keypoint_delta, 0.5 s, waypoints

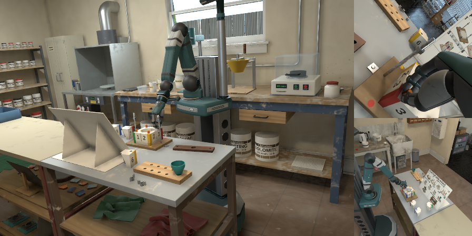R -141 431 1479, -9 100 0, -48 -4 -87, 3, tips 16 37 124, 25 55 125, 7 55 126. Base. Camera 1346, -2 26 97, 100 8 0

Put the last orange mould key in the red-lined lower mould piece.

R500500500503500505498500495t500496500i500503500m500503500 B500500500
